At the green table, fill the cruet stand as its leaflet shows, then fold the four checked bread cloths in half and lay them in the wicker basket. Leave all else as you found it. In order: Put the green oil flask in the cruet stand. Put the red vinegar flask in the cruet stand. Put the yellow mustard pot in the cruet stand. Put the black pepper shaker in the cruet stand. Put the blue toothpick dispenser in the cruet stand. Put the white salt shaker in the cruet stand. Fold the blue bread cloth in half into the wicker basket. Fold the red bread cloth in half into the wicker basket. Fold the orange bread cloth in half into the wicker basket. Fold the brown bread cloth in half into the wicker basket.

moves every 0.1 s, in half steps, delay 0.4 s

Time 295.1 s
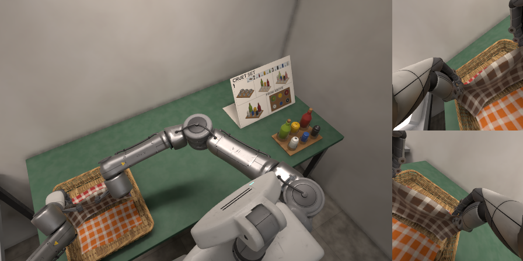C551 R411752375494599510451488586000t518546633i525562636m507561635r489556631e501677386 L368752350495599510549511414000t518454633i525440635m507441635r489446632e380677237

R514510477502500501500t501511496 L514508477t501488495
R512506482t501511496 L511506480t501488495
R511504487t501511496 L511504487t501488495
Rt501511496 Lt501488495
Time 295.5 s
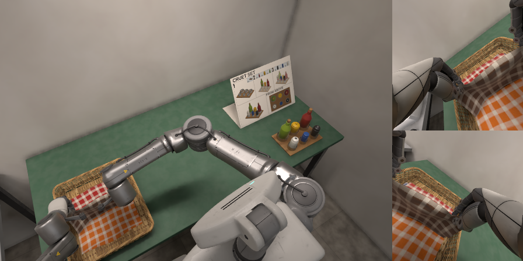C551 R414754370494599511451487586000t518546633i525562636m507561635r489556631e501679385 L371754345494599511549513414000t518454632i525440635m507441635r489446632e381677233

Rt501511496 Lt501488495
Rt501511496 L502498499t501488495
Rt501511496 Lt501488495
Rt501511496 L503498497t501488495
